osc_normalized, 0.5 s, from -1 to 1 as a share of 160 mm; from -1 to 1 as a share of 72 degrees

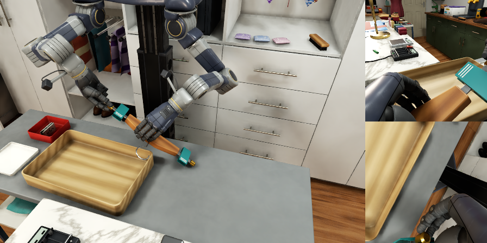R 482 80 217, -3 82 -58, -44 -53 -73, 12, tips 15 33 124, 24 60 125, 6 61 125, -10 43 56, -22 42 51. L 484 200 143, 2 -63 -77, -98 15 -14, 40, tips 15 -19 124, 21 -73 126, 4 -74 125, -12 -73 122, -27 -69 109. Base. Camera 1142 561 743, -75 -24 -61, -31 95 0

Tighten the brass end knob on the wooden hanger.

[0.000, -0.001, 0.000, 0.007, -0.256, 0.178, 0.56, 0.000, -0.026, 0.002, 0.001, 0.027, 0.001, 0.000, 0.027, 0.002, 0.000, 0.000, 0.000, 0.000, 0.000, 0.000, 0.000, 0.000, 0.000, 0.000, 0.000, 0.000, 0.47, 0.000, 0.000, 0.000, 0.000, 0.000, 0.000, 0.000, 0.000, 0.000, 0.000, 0.000, 0.000, 0.000, 0.000, 0.000, 0.000, 0.000, 0.000]
